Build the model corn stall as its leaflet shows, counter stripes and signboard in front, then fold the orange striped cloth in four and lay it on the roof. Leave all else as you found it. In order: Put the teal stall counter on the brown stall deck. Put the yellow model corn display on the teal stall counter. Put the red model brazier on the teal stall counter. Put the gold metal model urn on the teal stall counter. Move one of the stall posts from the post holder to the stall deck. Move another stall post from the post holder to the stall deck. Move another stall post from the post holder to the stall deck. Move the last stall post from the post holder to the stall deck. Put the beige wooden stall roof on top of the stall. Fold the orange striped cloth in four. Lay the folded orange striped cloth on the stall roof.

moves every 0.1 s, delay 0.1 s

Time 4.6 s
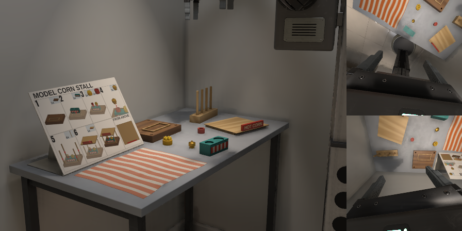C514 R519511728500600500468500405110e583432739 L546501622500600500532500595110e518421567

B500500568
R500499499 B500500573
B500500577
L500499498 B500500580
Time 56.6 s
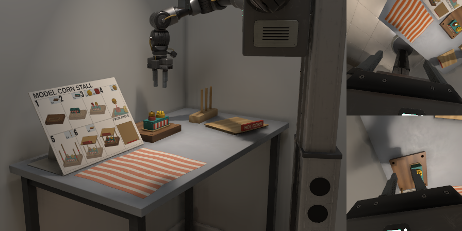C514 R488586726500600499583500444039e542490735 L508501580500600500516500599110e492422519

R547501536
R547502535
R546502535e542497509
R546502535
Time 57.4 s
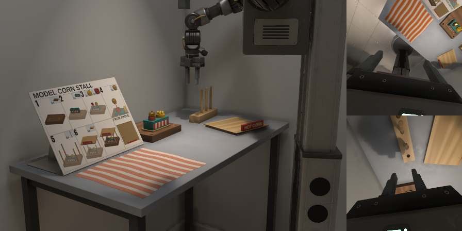C514 R526587755500600499582500443039e578490743 L508501580500600500516500599110e491421519

R521500516
R512500509
R507500506
R504501503
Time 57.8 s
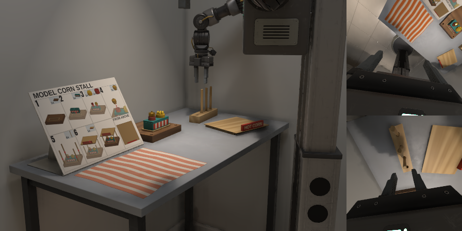C514 R535588762500600499583500444039e586490743 L508501580500600500516500599110e491421519

hold
R501501500
hold
hold
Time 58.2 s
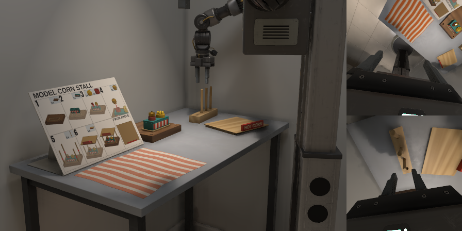C514 R536588763500600499582500443039e586490743 L508501580500600500516500599110e491421519

hold
R500513500
R500527500
R500537499501500499500
R500538499501500500500
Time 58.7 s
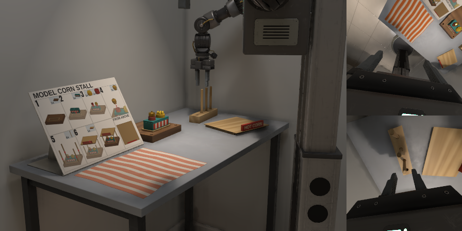C514 R537593763500600499583500444039e584491743 L509501580500600500516500599110e491421519

R500531499
R500521500
R500512500
R501507499
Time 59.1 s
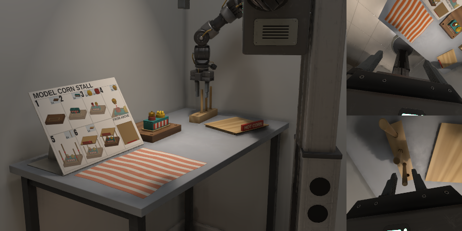C514 R536606763500600500583500444039e577494743 L508501580500600500516500599110e491421519

R501503499
R500501500
hold
R500500500500500500460
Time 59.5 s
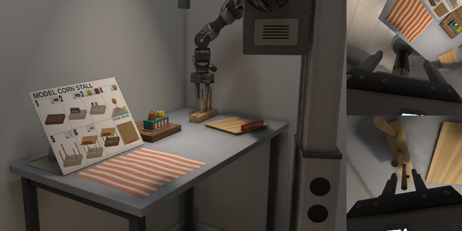C514 R537608763500600500583500444039e576495743 L508501580500600500516500599110e491421519

hold
hold
hold
hold
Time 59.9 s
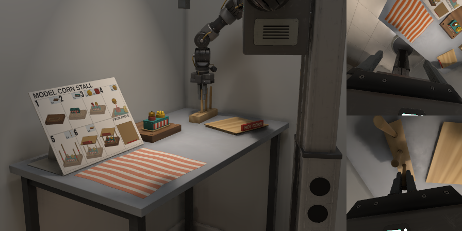C514 R537608763500600500583500444011e576495743 L508501580500600500516500599110e491421519

hold
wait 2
R500487500
R499475499
R497469492
